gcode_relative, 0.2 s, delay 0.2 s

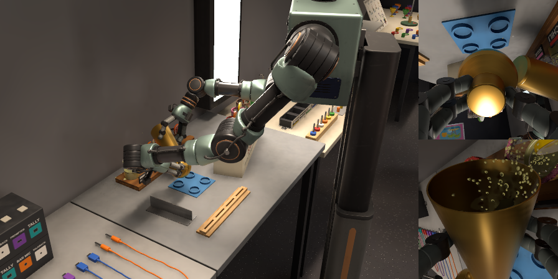R 566 -211 131, 38 56 -74, -41 -61 -68, 63, tips 0 -41 145, 12 40 146, -12 40 146. L 489 -25 141, -28 -78 -56, 88 -44 19, 30, tips 0 23 145, 12 -24 147, -12 -23 147. Base. Camera 102 1249 970, 18 -86 -48, -98 -20 0

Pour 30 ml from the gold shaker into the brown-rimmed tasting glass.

T1 G91 G1 X-5.5 Y-13.2 Z6.5 A-0.3 B-0.1 C0.0 S48.4
T2 G91 G1 X0.6 Y-10.4 Z-0.3 A0.9 B3.2 C3.4 S14.7
